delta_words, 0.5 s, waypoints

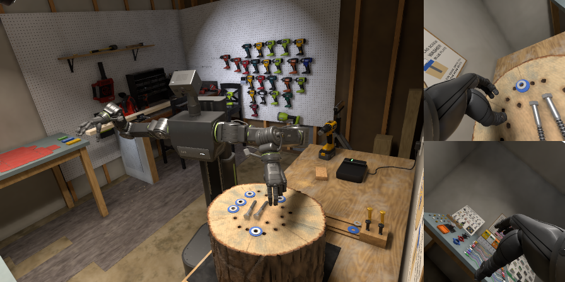R -632 375 1128, -30 77 -57, -35 -64 -68, 81, tips 13 -10 103, 18 89 104, 3 90 105, -11 90 102, -24 88 86. L 132 518 705, -1 100 0, 3 1 100, 37, tips 13 -14 105, 20 -64 105, 6 -64 105, -9 -34 56, -18 -33 50. Base. Camera 1566, -5 38 92, 99 12 0

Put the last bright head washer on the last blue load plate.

R right 0t500500500 L right 107 down 15 away 76 ccw 36 close 1t499500499i500500500m500500500r500500500l500500500 B500500500
